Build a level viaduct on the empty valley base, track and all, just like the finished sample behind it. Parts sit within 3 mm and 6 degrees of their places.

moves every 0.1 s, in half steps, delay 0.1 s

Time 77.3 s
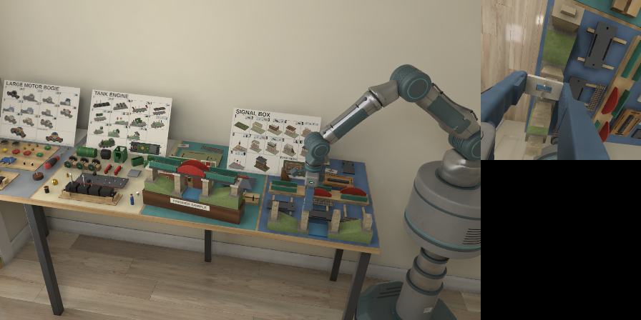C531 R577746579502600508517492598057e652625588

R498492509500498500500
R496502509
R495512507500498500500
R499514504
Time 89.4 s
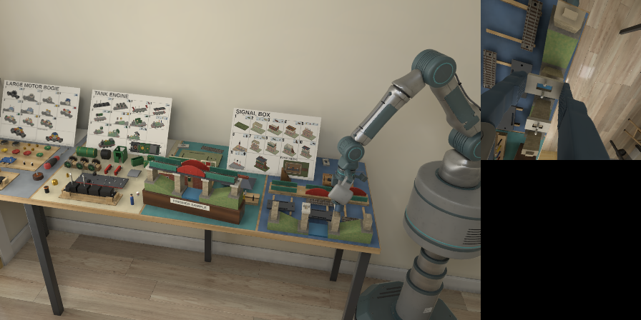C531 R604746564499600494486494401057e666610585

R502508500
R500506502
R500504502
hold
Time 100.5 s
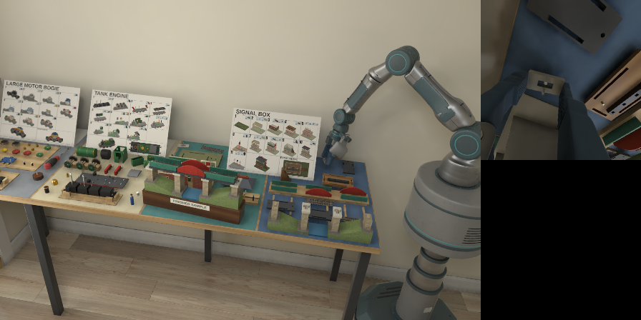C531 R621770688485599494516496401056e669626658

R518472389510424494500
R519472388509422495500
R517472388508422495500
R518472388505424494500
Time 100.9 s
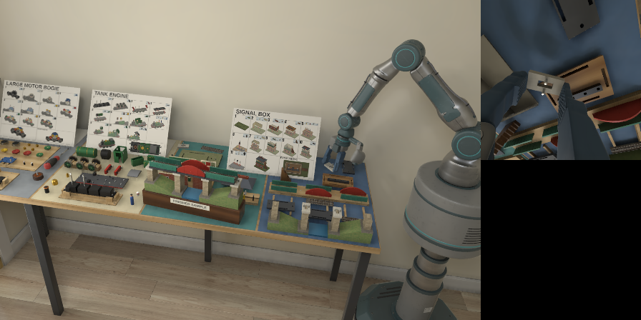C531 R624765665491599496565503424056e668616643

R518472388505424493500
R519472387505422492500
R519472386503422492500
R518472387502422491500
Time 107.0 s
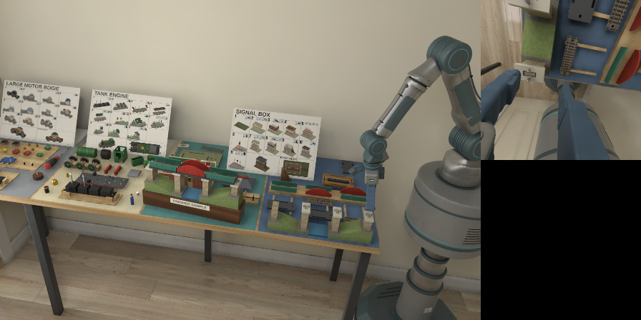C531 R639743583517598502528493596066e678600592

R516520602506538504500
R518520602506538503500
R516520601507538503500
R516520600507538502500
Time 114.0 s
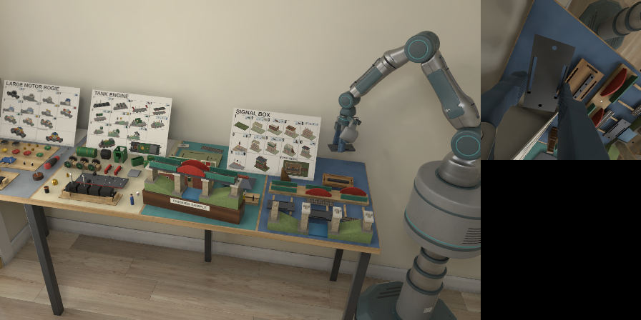C531 R629744679500600493507493401056e679608644

R483476489498526500500
R493488495498512502500
R500494498500504502500
hold
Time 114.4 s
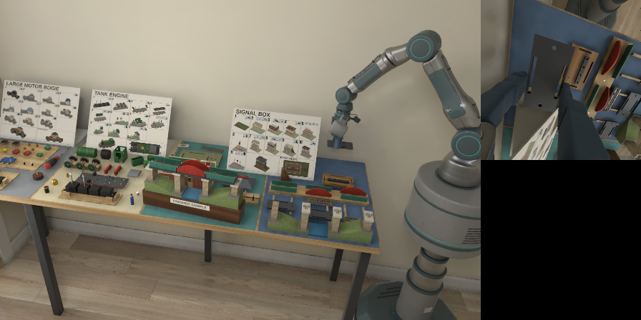C531 R624739677498600492485492402056e679607642

hold
hold
B496502500
B488506500
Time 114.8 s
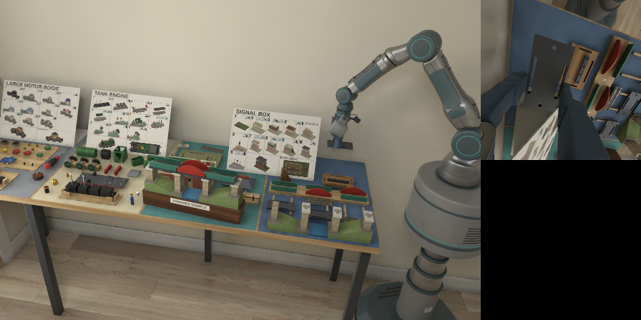C531 R624739677498600492484492402056e679607642

B479510500
B471514500
B464518500
B457522500
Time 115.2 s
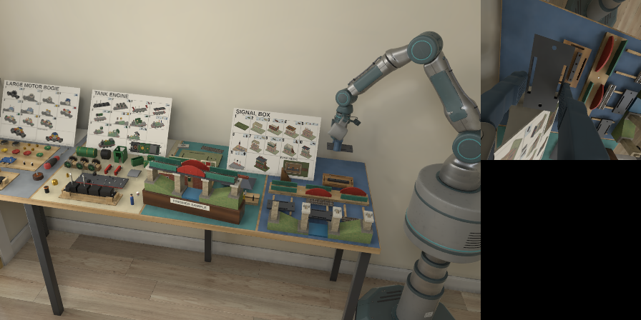C531 R622739668498600492484492402056e677607633

B451525501
B445527501
B441529500
B439531500
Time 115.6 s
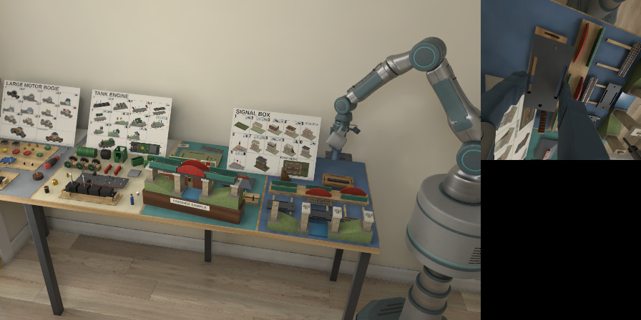C531 R616739646498600492484492402056e672607611

B437532501
B436532501
B437531500
B439530500
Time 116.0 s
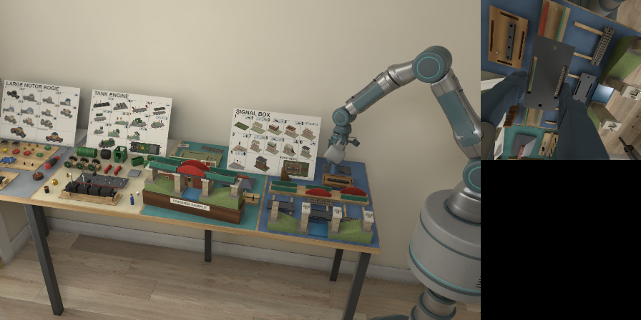C531 R609739617498600492485492402056e665607582

B442529500
B447527500
B452524501
B458521501
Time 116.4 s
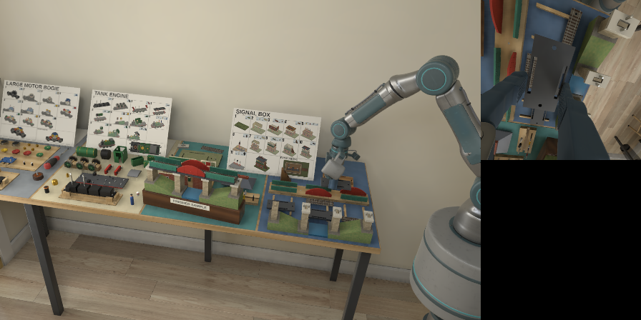C531 R603739590498600492485492402056e658607556

B465517500
B473513500
B481509500
B490505500
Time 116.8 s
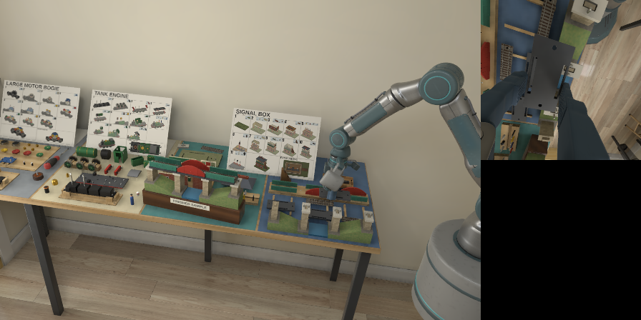C531 R599739573498600492485492401056e654607539

hold
hold
hold
hold
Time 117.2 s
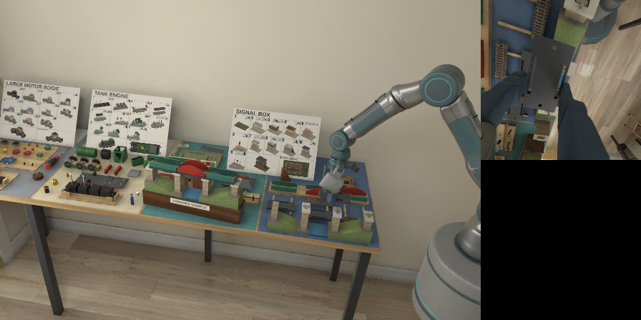C531 R598739571498600492485492402056e653607536

hold
hold
hold
R495498495
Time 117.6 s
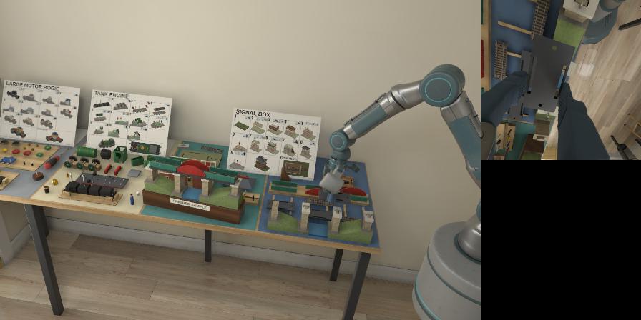C531 R598739571498600492485492401056e653607536

R484498489
R465500480
R454502477
R456510476
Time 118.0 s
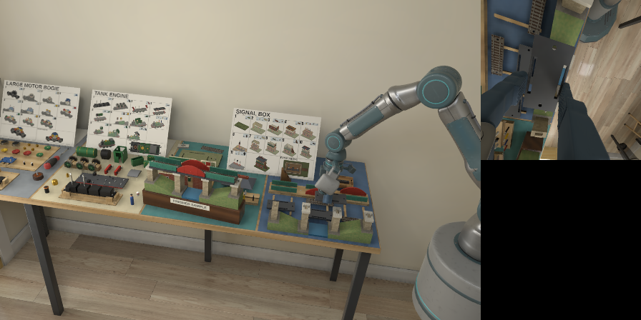C531 R592739568498600492485492402056e651608535

R468516482
R485516489
R497510495
R502506498
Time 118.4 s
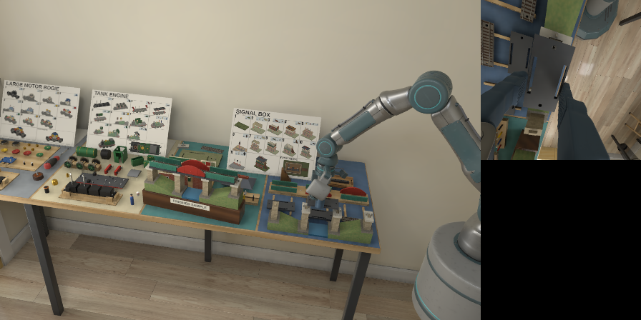C531 R586743565498600492485492402056e646612535

R502504500
R502502500
R502500498
hold
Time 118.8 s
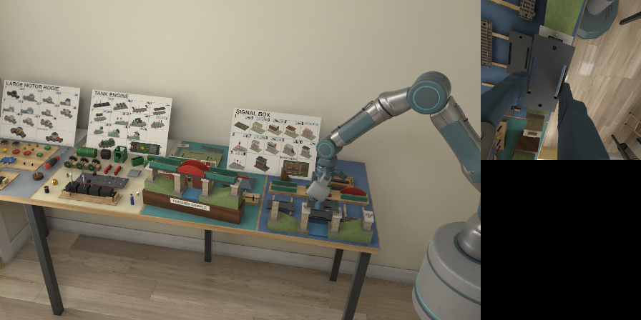C531 R586744565498600492485492402056e645612535

hold
hold
R504498499500502500500
R504502501
R504504501
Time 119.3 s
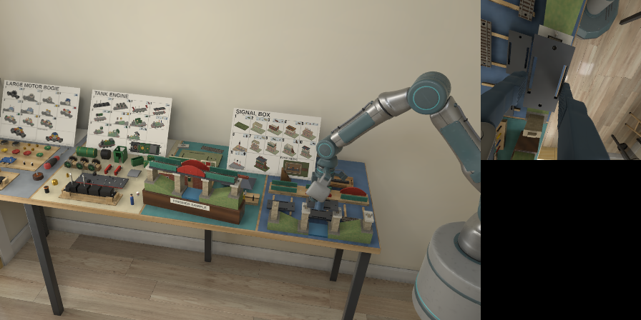C531 R586745565498600492484492402056e645612535

R504506501
R504506499
R504506499
R503506497
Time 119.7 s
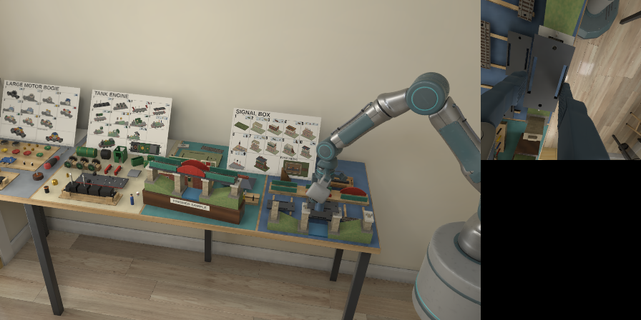C531 R587746566498600492484492402056e644613536

R503506497
R503508497
R502508500
R502506500
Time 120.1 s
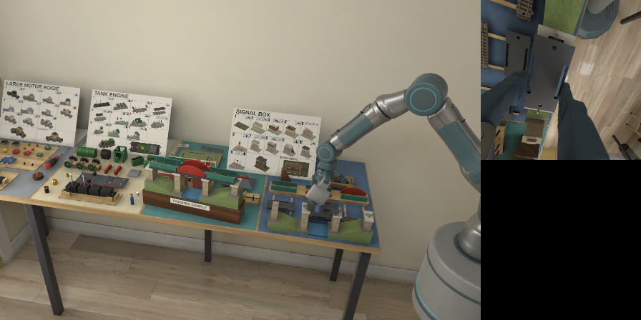C531 R587748565498600492484492402056e644614536

R502504500
R503502497
hold
hold
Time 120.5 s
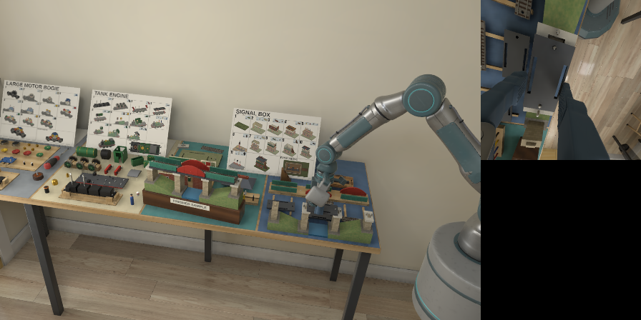C531 R587750566498600492484492402056e643615537

R502498500
hold
R502498500500500500510
hold
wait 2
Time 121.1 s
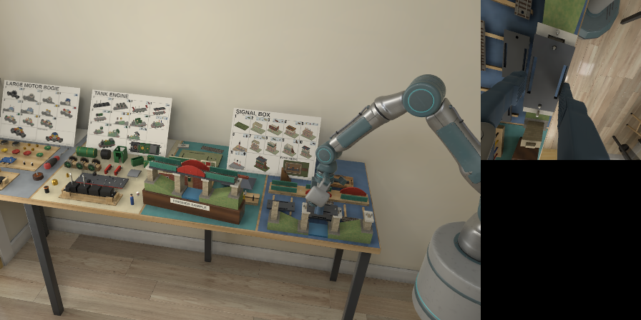C531 R587750566498600492484492402064e643615537

hold
hold
R501488496
R503478493
R507462496
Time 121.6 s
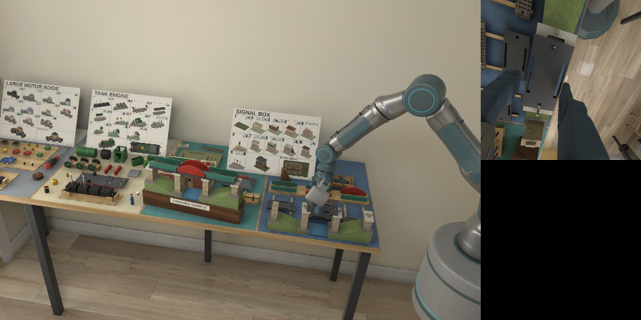C531 R587749565498600492484492402066e643615537

R517452503500500500494
R539460512
R566478523498500500487
R589490532
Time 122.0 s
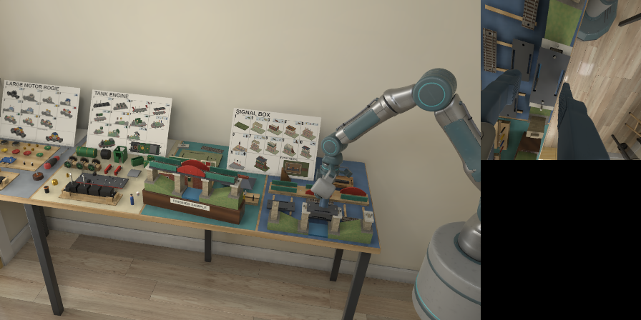C531 R592741567498600492484492402059e648610535

R602492536498502500494
R608496536
R607502538500500498494
R599524537500500498500
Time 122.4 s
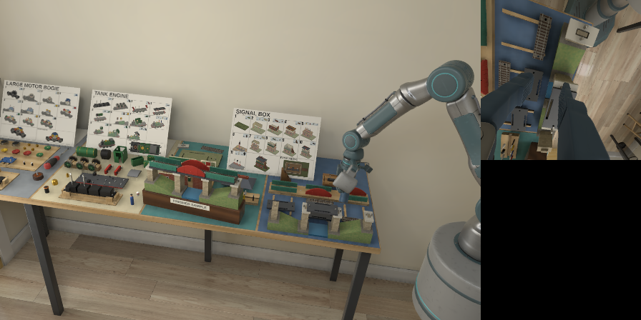C531 R613741575497600490483490402043e659604539

R587550531
R562578521500500498500
R538594512500500498500
R517592504
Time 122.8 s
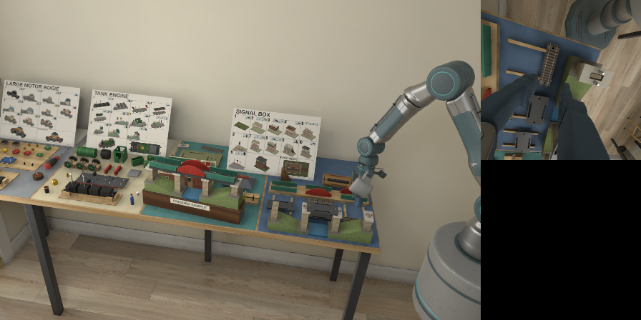C531 R629753581498599489483489402041e664607548

R506574501
R503546497
R503522497
R501510498
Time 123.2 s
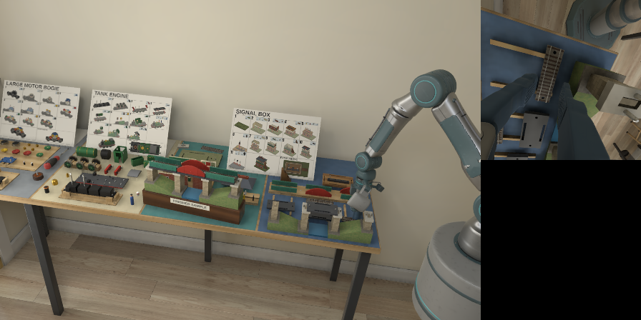C531 R630768581498599489483489402041e657617556

R501506498
R502502500
R502500500
hold
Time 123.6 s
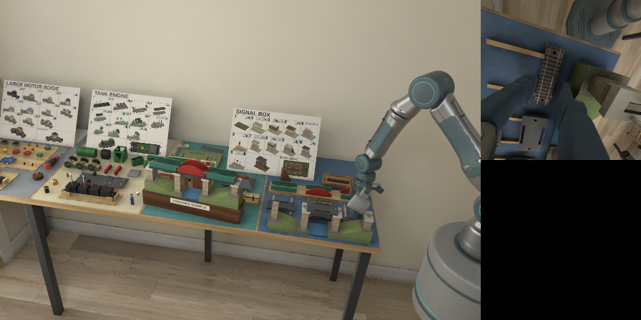C531 R630769581498599489483489402041e657618557

hold
hold
R502504501
R503510505
R504522507
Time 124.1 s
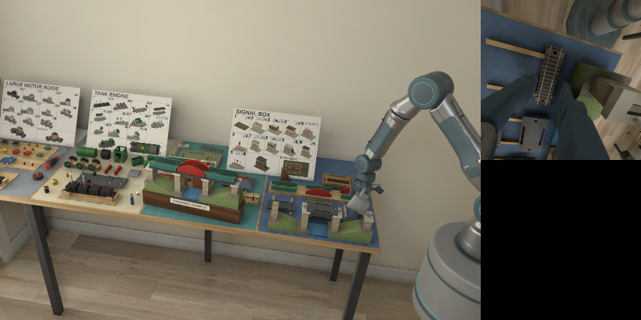C531 R630770581498599490483489402041e656619557

R503528505
R503524503
R502514501
R502504501
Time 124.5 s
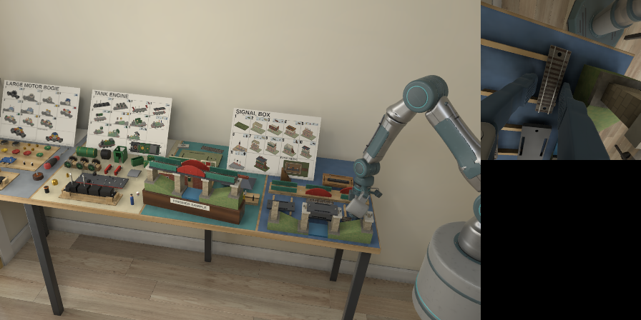C531 R631776583498599489483489402041e655623561

R502500500
hold
hold
R501500498
R501502498500500500460
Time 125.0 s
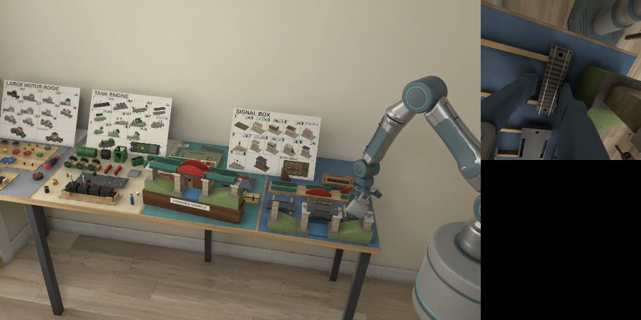C531 R631776583498599490483489402041e654624561

R502502500
hold
hold
hold
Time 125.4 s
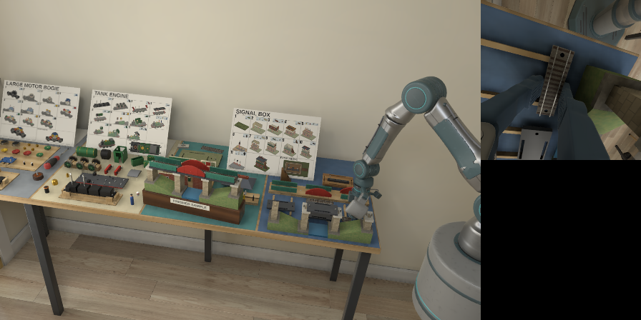C531 R630777583498599489483489402030e654625562

hold
R501488498
R503476497
R503454497
R501434498
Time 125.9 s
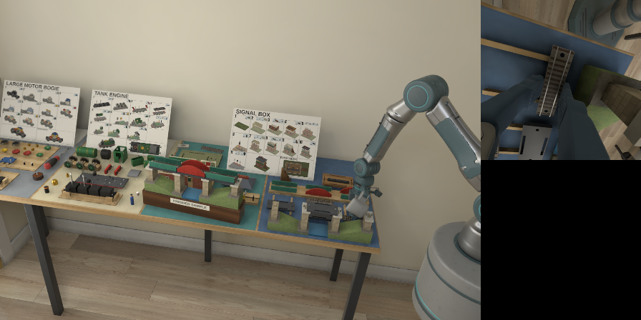C531 R631774583498599490483489402030e655623561

R493414496
R482402492
R462404486
R442414479
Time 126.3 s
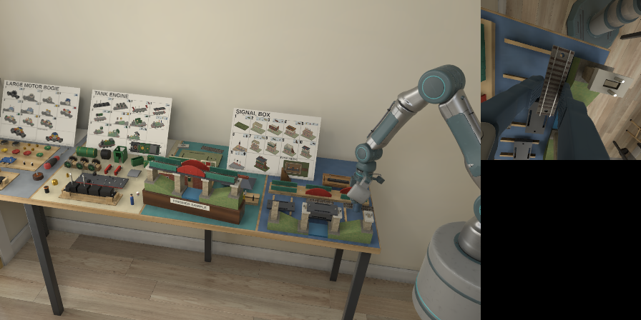C531 R628756582498599490483490402030e660612552

R421434471
R408452466
R401466463500498500500
R401474463
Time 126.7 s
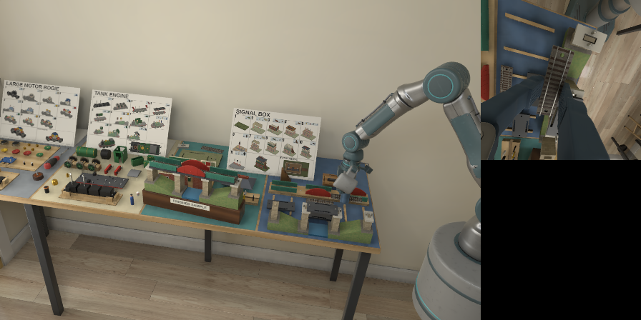C531 R610743576499599490483490402030e658606542

R410480465
R424486470498498502500
R446506477
R468526484
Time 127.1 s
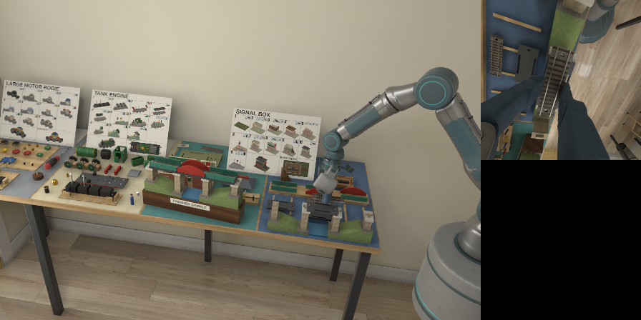C531 R592740569500599490485490402030e650609537

R486530493
R498516498
R502508500
R504506499
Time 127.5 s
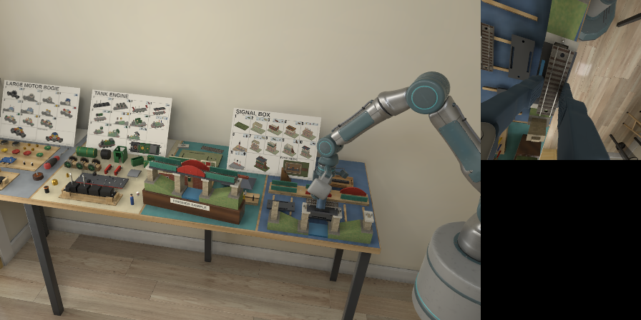C531 R588745568499599489485489402030e646613538

hold
R502500498
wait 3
R504498499
R504500499
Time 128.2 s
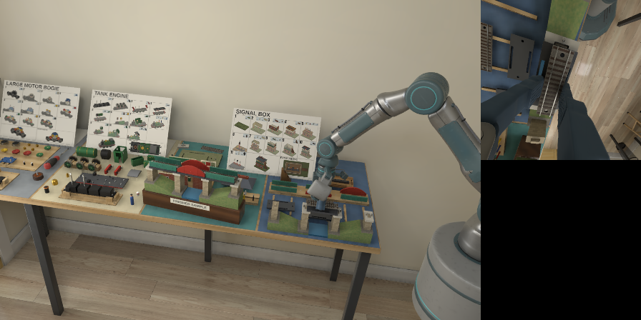C531 R588746568499599490485489402030e645614538

R504502501498500500500
R504504501496502501500
R504504501496502501500
R504504499
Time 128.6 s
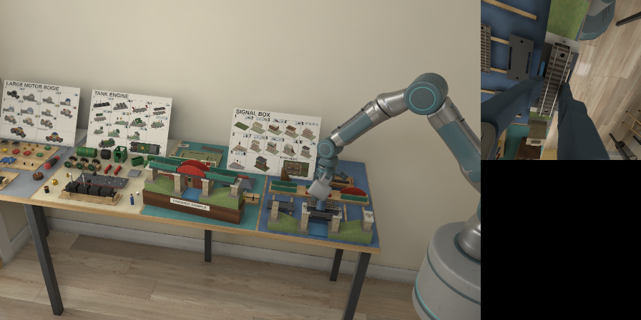C531 R589748568499599488484488402030e645615539

hold
hold
hold
R504496499504500501500
R502496500508500500510
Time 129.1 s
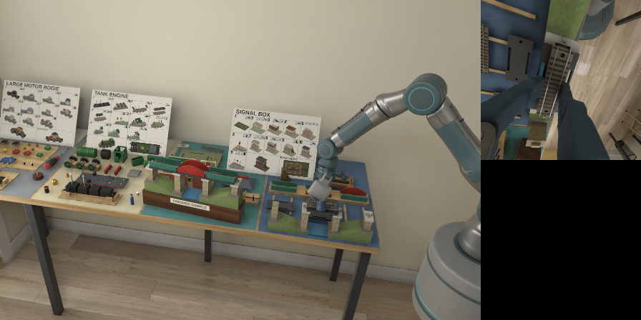C531 R589748568498599487484487402030e645615539

R501496498506500499505
hold
hold
hold
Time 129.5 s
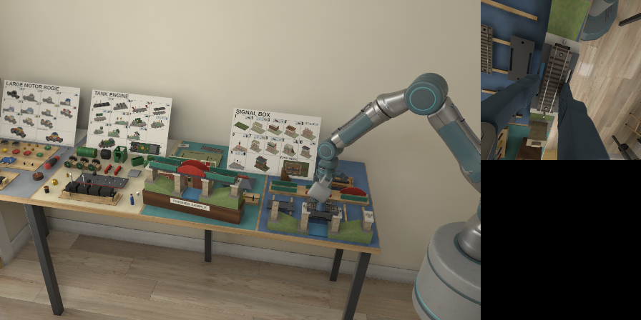C531 R589748568499600491484491402036e644615538

hold
R502488498
R502478498502502500500
R503472503502520500503
R505474513502540498505
